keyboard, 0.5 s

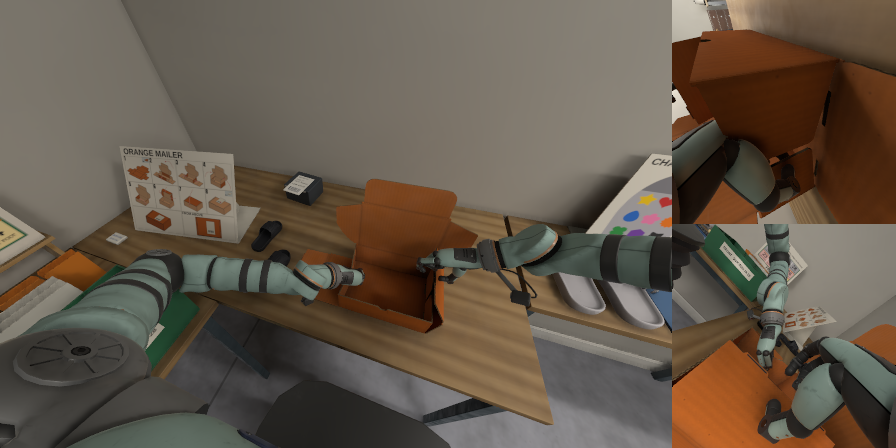R 208 463 281, -29 95 10, -90 -31 30, 20, tips 14 16 91, 14 63 91, 5 36 63. L 38 572 369, 14 62 77, -97 -8 23, 0, tips 13 -30 91, 16 -41 92, 6 -39 51. Base. Camera 1425, -2 71 70, 100 3 0

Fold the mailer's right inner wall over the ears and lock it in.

R> d101 r24 s33 k1 l2 x1
